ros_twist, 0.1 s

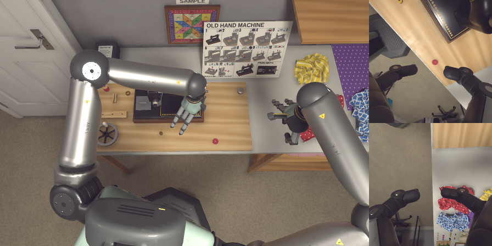R 544 -270 379, 0 0 -100, 89 45 0, 30, tips 0 -25 129, 23 102 129, 0 23 131, -23 103 129. L 525 68 247, -1 1 -100, 96 -28 -1, 38, tips 0 29 129, 23 -103 129, 0 -27 130, -23 -102 129. Base. Camera 154 -66 1199, 31 14 -94, 40 -92 -1

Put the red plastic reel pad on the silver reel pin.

right_twist: {linear: {x: 0.000, y: 0.000, z: 0.000}, angular: {x: 0.00, y: 0.00, z: 0.00}}
right_gripper: {position: 0.031}
right_thumb: {thumb_x: 0.000, thumb_y: 0.000, thumb_z: 0.000}
right_index: {index_x: 0.000, index_y: 0.000, index_z: 0.000}
right_middle: {middle_x: 0.000, middle_y: 0.000, middle_z: 0.000}
right_ring: {ring_x: 0.000, ring_y: 0.000, ring_z: 0.000}
left_twist: {linear: {x: -0.020, y: -0.144, z: -0.214}, angular: {x: 0.00, y: -0.02, z: -0.27}}
left_gripper: {position: 0.038}
left_thumb: {thumb_x: 0.000, thumb_y: 0.000, thumb_z: 0.000}
left_index: {index_x: 0.000, index_y: 0.000, index_z: 0.000}
left_middle: {middle_x: 0.000, middle_y: 0.000, middle_z: 0.000}
left_ring: {ring_x: 0.000, ring_y: 0.000, ring_z: 0.000}
cmd_vel: {linear: {x: 0.000, y: 0.000}, angular: {z: 0.00}}
